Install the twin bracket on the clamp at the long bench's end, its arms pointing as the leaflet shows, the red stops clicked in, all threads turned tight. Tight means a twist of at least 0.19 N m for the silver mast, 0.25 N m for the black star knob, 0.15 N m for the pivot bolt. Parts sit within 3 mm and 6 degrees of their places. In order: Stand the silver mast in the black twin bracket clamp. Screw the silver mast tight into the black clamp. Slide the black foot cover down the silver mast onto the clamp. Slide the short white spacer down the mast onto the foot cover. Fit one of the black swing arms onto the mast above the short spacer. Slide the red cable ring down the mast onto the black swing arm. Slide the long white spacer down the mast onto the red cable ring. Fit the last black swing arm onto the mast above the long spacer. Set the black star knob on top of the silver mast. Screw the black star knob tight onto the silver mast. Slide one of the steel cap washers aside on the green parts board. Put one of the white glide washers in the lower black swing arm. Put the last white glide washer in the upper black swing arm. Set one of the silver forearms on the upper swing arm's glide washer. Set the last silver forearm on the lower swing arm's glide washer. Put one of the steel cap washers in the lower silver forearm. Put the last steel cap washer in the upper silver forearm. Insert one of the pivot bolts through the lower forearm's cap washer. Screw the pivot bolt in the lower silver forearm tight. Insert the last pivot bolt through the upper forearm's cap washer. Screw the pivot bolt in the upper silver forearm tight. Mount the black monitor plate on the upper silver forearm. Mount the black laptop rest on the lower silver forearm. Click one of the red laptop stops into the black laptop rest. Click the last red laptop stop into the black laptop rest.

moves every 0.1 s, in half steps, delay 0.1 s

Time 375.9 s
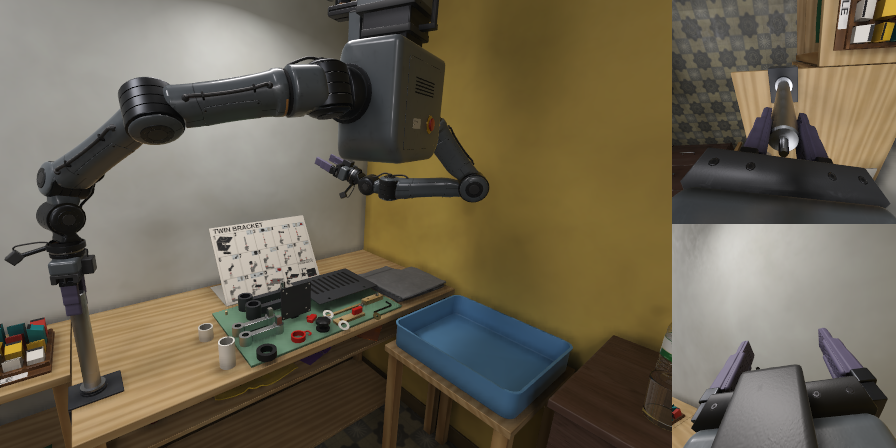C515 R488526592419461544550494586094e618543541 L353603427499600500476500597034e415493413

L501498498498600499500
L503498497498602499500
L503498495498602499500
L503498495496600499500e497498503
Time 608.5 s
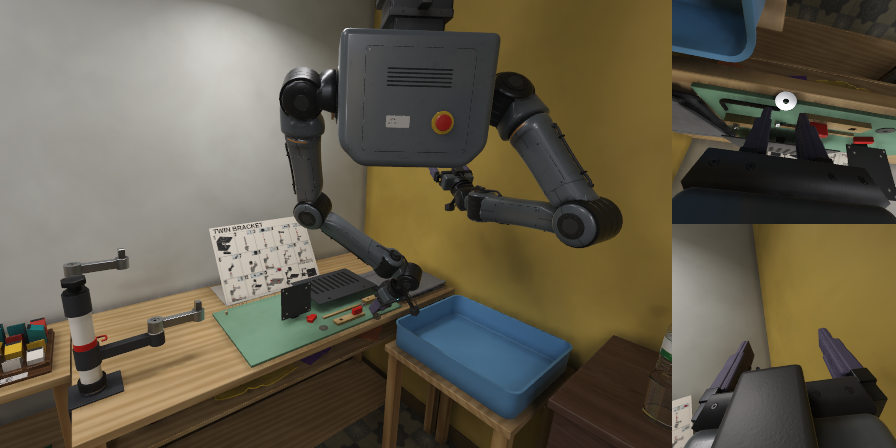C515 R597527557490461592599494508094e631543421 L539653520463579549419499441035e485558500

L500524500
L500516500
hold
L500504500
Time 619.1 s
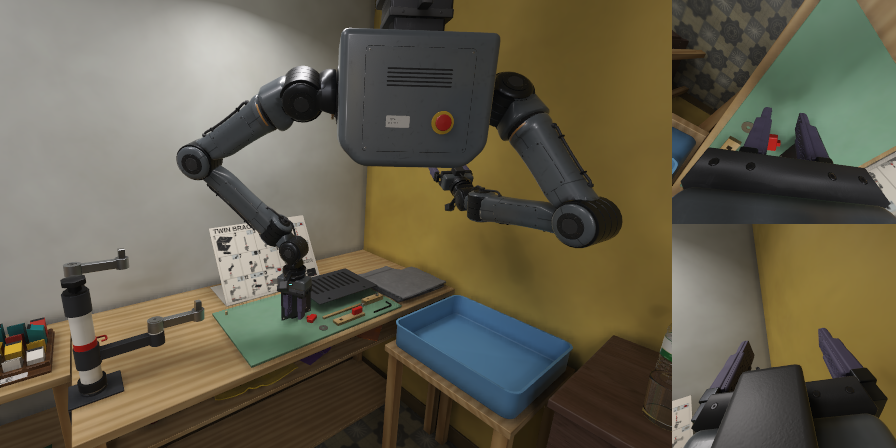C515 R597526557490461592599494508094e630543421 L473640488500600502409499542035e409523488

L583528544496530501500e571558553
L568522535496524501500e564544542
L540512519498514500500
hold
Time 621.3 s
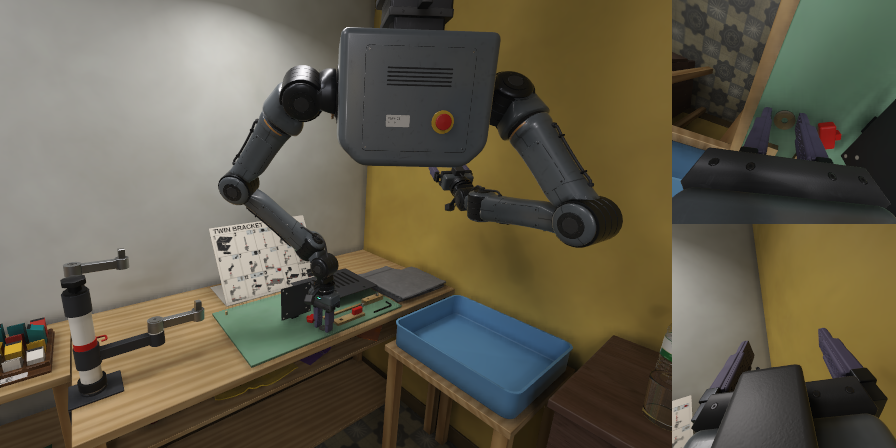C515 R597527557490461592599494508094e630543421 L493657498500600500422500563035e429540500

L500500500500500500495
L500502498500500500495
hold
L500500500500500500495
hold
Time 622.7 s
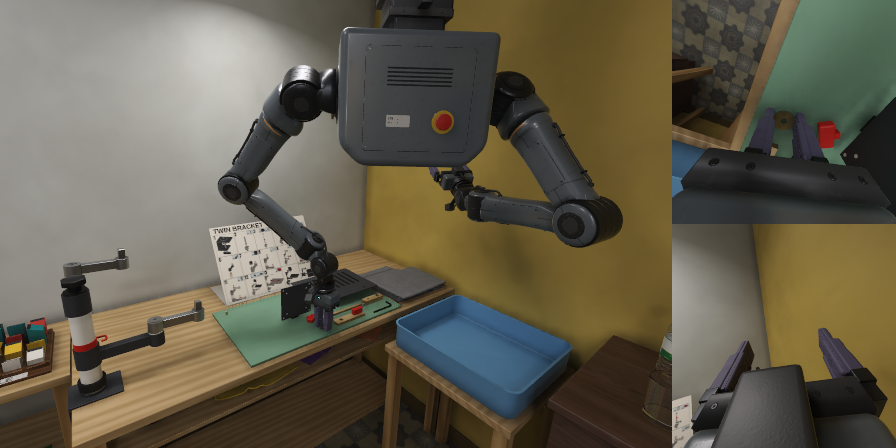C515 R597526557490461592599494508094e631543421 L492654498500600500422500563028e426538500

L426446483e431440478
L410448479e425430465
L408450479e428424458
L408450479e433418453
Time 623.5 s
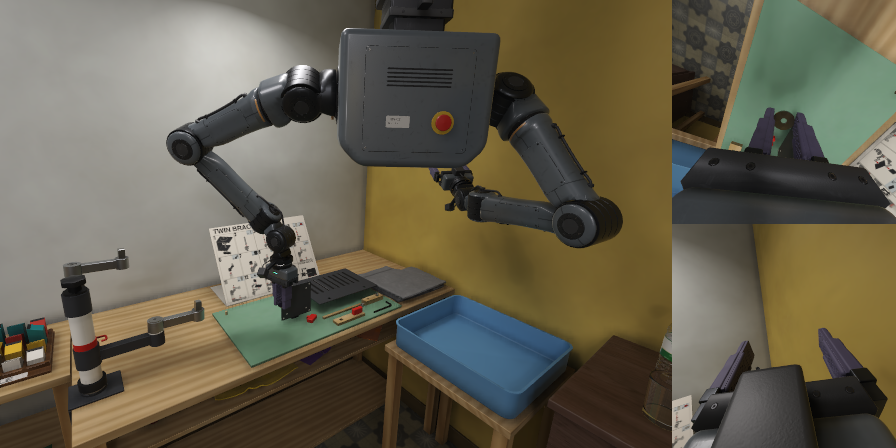C515 R597526557490461592599494508094e631543421 L455630489500600500422500563028e398503480

L408452479
L408452477
L406450478
L408450479
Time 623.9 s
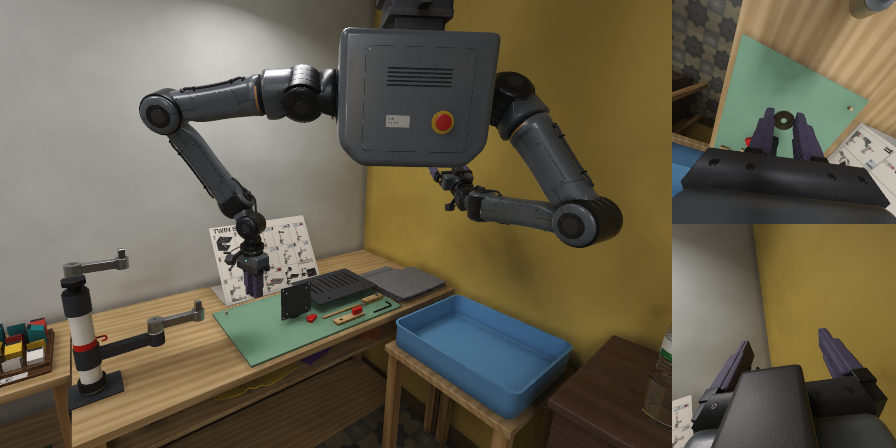C515 R597527557490461592599494508094e631543421 L435619485500600500422500563028e394484465

L408450479
L408450477
L408452477e515436443
L406452478
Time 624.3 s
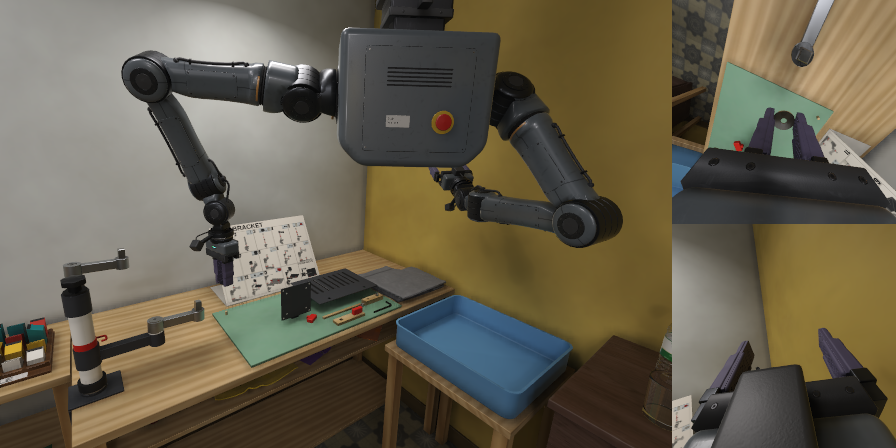C515 R597526557490461592599494508094e631543421 L415608480500600500422500563028e396468452

L408450477
L407450473
L408452471502500500500
L410454469
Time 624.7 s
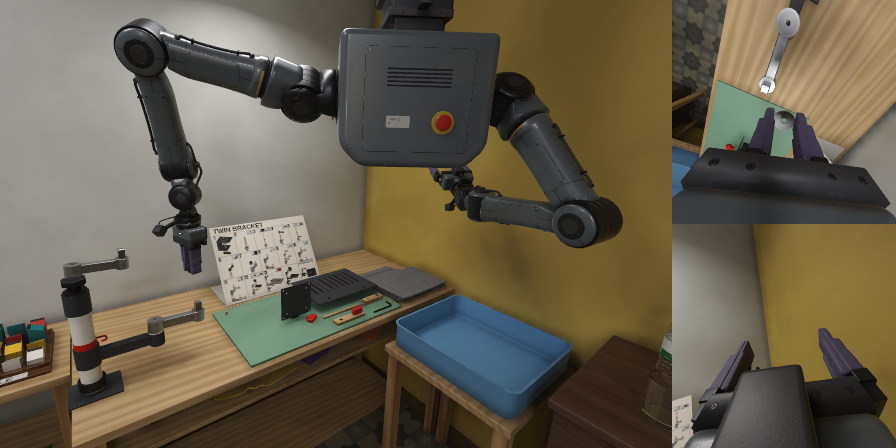C515 R597526557490461591599494508094e631543421 L394597475500600500422500563028e400457444

L409454467
L410456462e514478480
L413458456
L415460449
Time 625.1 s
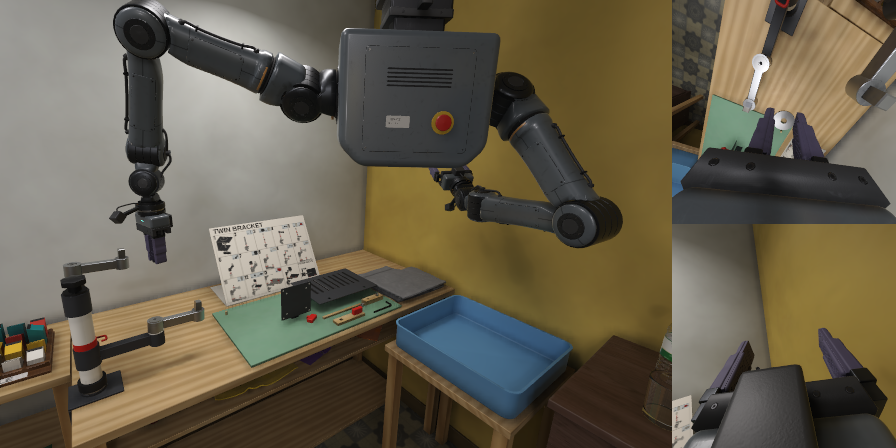C515 R597526557490461592599494508094e631543421 L376588468501600501422500563028e403453441

L415462447
L411468450
L408478461
L406496488
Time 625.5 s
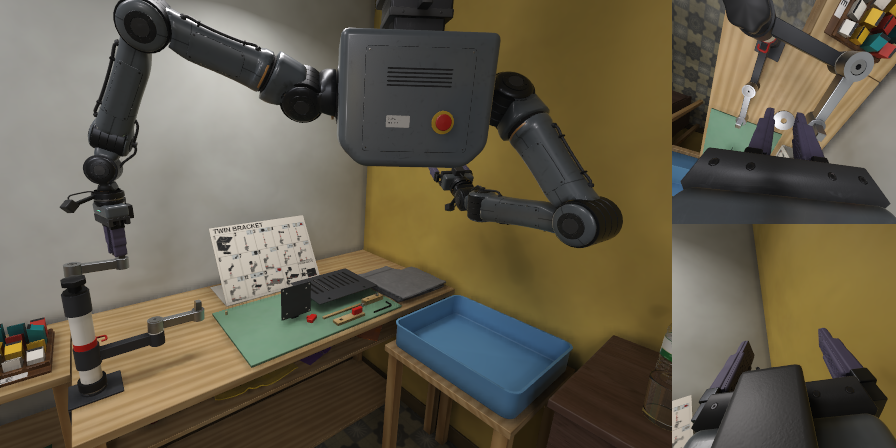C515 R597527557490461592599494508094e631543421 L357580457501600501422500563028e403451441

L411510514
L425520529499500502504
L442522533
L468514522
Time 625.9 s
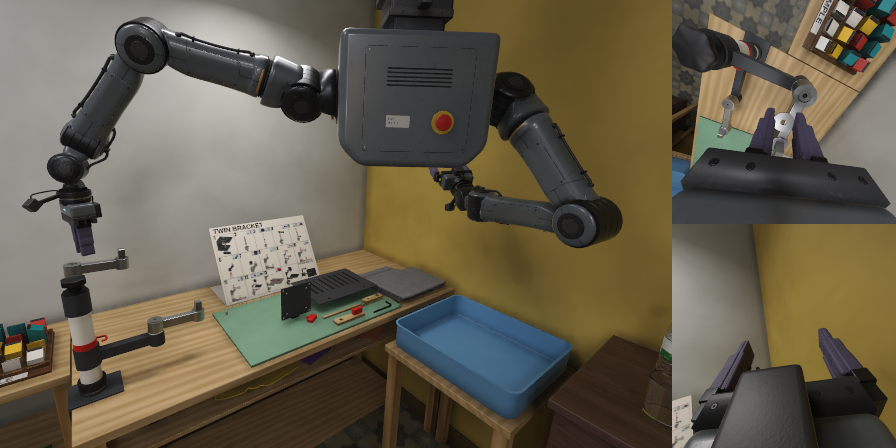C515 R597526557490461592599494508094e631543421 L338581458501600501422500563027e398461449

hold
hold
hold
hold
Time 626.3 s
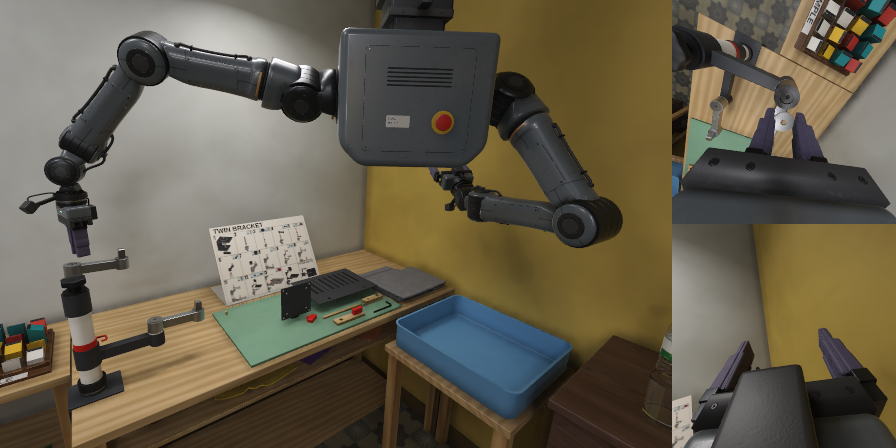C515 R597526557490461592599494508094e631543421 L334583461500600501422499563027e397465452

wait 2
L486508485497500503500
L474516471493500506500
L479516474493500506500
L486510483495500505500
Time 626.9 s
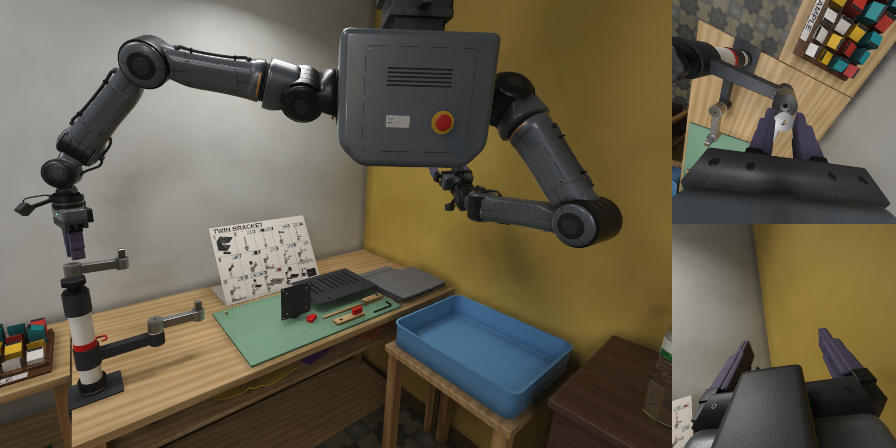C515 R597526557490461592599494508094e631543421 L331585457497600498422500563027e396468454

L492508492
L497510497
L500510500
L500506500
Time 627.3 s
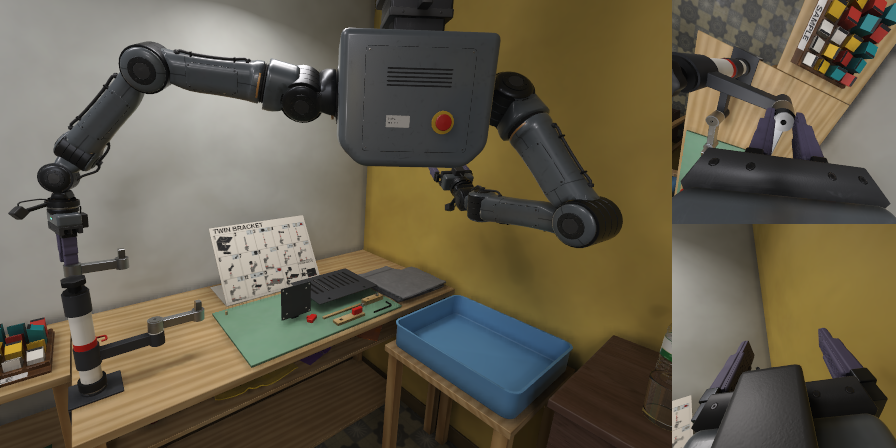C515 R597526557490461592599494508094e631543421 L329587456496600496422499563027e395469454

L500504500
hold
L502502500
hold
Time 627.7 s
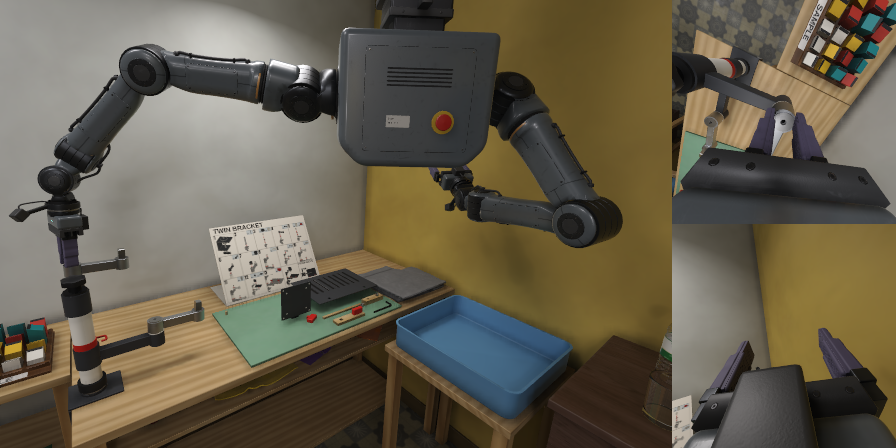C515 R597526557490461592599494508094e631543421 L329588456495600496422499563027e395470454

hold
L500502500500498500511
hold
hold
hold
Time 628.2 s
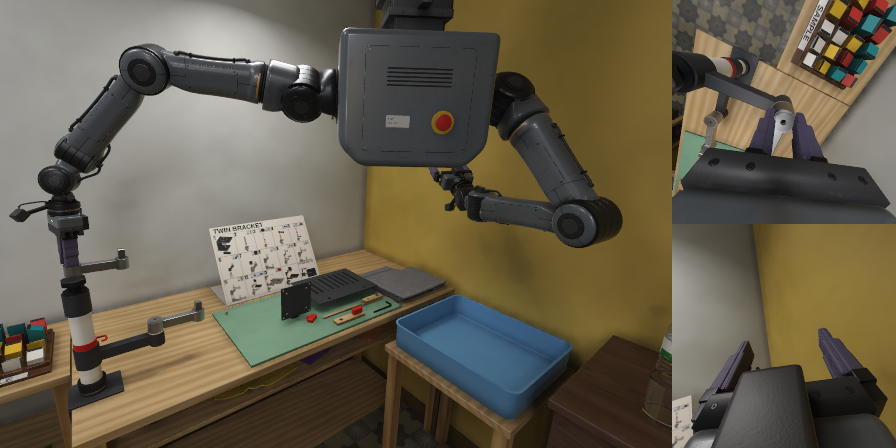C515 R597526557490461592599494508094e631543421 L329588456495600496422499562027e395470454

hold
hold
hold
hold
L502474500
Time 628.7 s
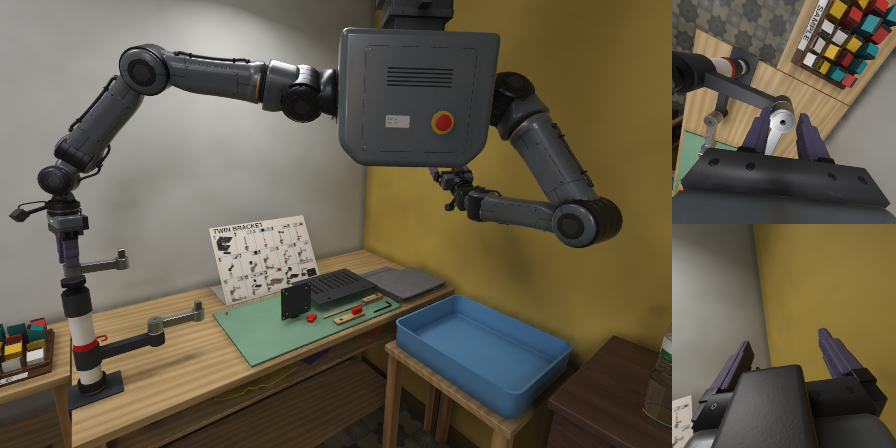C515 R597527557490461592599494508094e631543421 L329588456495600496422499562038e395470454

L508448500
L528446497500498500500
L556464501500496498488
L579488511500494498500
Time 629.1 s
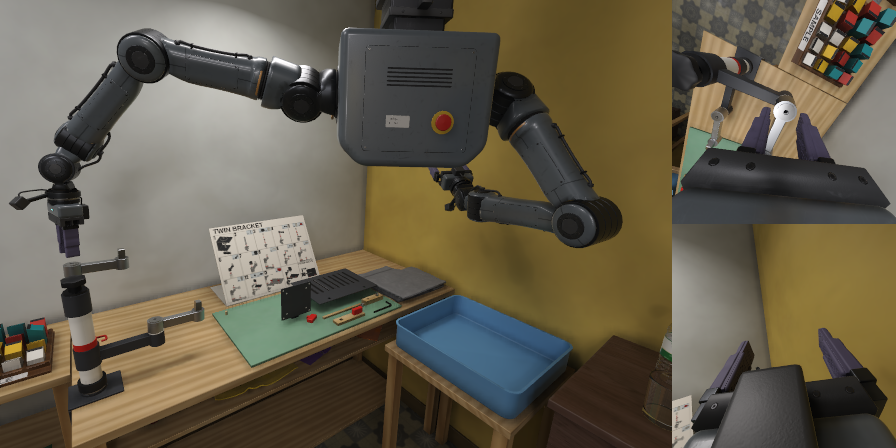C515 R597527557490461592599494508094e631543421 L332579456495600496421499562038e397462451

L594508524502492500500
L601520533502492500500
L601524535501492498500e512486474
L598524538500492498500e509496477
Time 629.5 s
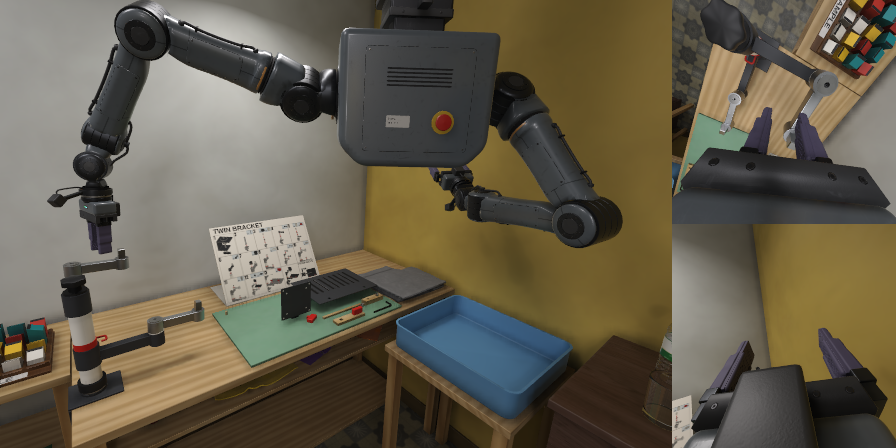C515 R597526557490461592599494508094e630543421 L355580461496600496418499557026e402452442

L597526536500492498500e505498488
L598528538501492498500e501502496
L598528538501492498500
L598528538500492498500
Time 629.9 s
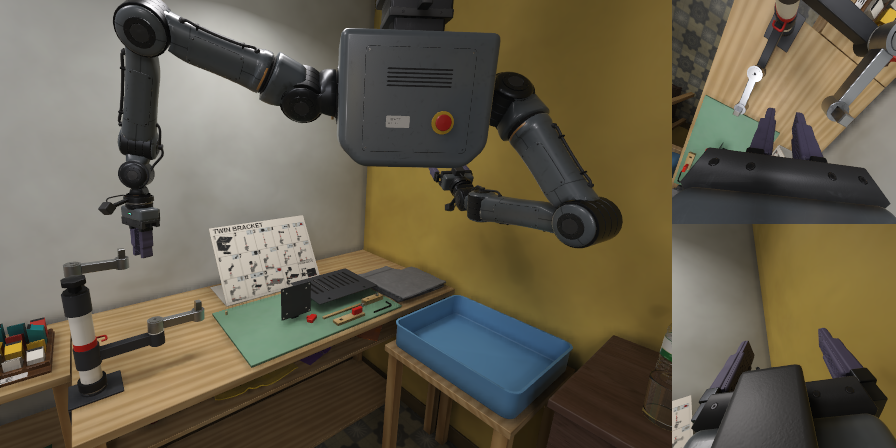C515 R597526557490461592599494508094e631543421 L373585468497600496415499552026e403452441

L598528538500492500500
L598526538502492500500
L598526538501494498500
L598528538500494498500
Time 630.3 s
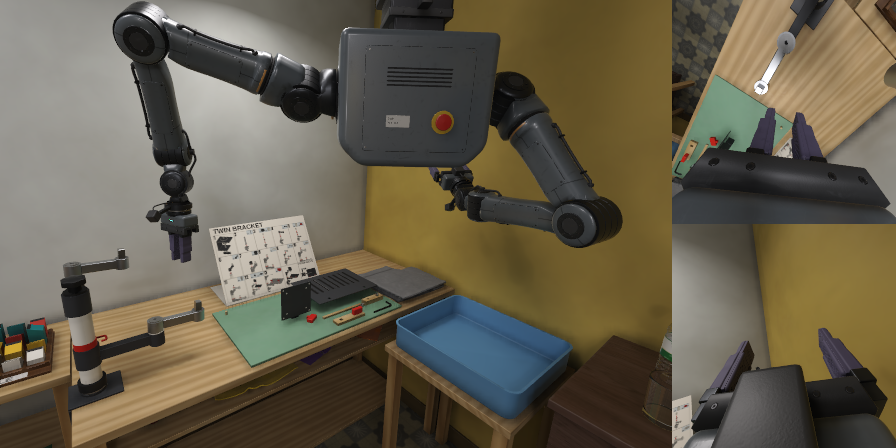C515 R597526557490461592599494508094e630543421 L395591476497600497412499547026e401456443

L598528540500492500500
L598526538500492500500
L598526538502492500500
L596528540502492500500
